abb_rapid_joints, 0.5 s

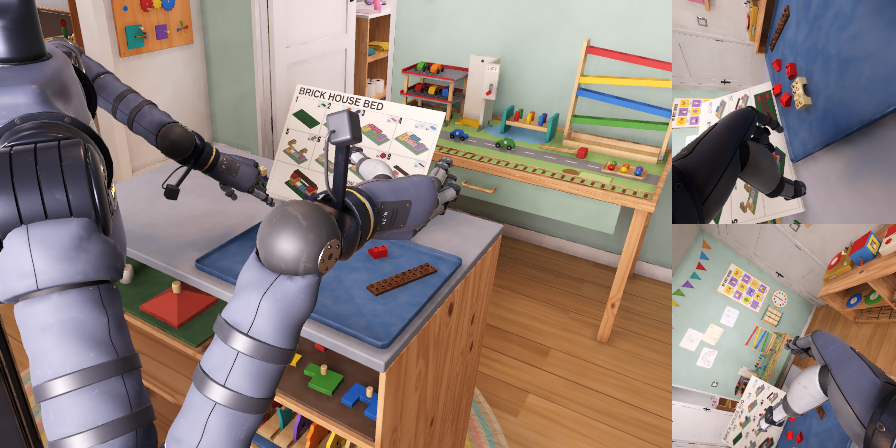R joints 1 38 30 141 73 -60 95, 443 -242 1174, 40 92 3, 90 -39 -19, 96, tips 15 -12 123, 21 106 124, 4 106 125, -13 107 122, -28 104 102. L joints -1 87 -36 136 2 -46 31, 419 347 864, 43 46 -78, -73 68 0, 54, tips 15 0 124, 15 -94 126, 6 -43 74, -10 -40 66, -22 -39 59. Torso joints 681. Base. Camera 123 -782 1421, 36 80 -47, 92 -40 2
T_ROB_R: MoveAbsJ [0.6,37.9,30.4,141.2,72.8,-60.3,95.1], vmax, fine, tool0;
T_ROB_R: g_MoveTo 96.0;
T_ROB_R: Set_thumb [15.0,-12.0,123.1];
T_ROB_R: Set_index [21.1,105.6,124.2];
T_ROB_R: Set_middle [4.0,106.3,125.3];
T_ROB_R: Set_ring [-12.5,106.7,121.6];
T_ROB_R: Set_little [-28.1,104.4,102.2];
T_ROB_L: MoveAbsJ [-1.2,87.1,-36.0,136.5,2.1,-45.8,30.8], vmax, fine, tool0;
T_ROB_L: g_MoveTo 53.8;
T_ROB_L: Set_thumb [15.2,0.4,124.2];
T_ROB_L: Set_index [14.9,-93.6,125.5];
T_ROB_L: Set_middle [6.2,-43.4,73.8];
T_ROB_L: Set_ring [-9.8,-40.5,65.5];
T_ROB_L: Set_little [-21.7,-39.3,59.1];
Set_torso [680.7];
Set_base [0.0,0.0,0.0];

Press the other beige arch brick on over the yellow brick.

T_ROB_R: MoveAbsJ [0.5,37.8,30.5,141.3,72.8,-60.3,95.1], vmax, fine, tool0;
T_ROB_L: MoveAbsJ [10.7,67.6,-44.2,127.1,4.9,-34.5,-4.2], vmax, fine, tool0;
T_ROB_L: Set_thumb [15.3,0.4,124.1];
T_ROB_L: Set_index [14.9,-94.1,125.5];
T_ROB_L: Set_middle [6.3,-43.4,73.9];
T_ROB_L: Set_ring [-9.9,-40.5,66.3];
T_ROB_L: Set_little [-21.5,-39.3,59.2];
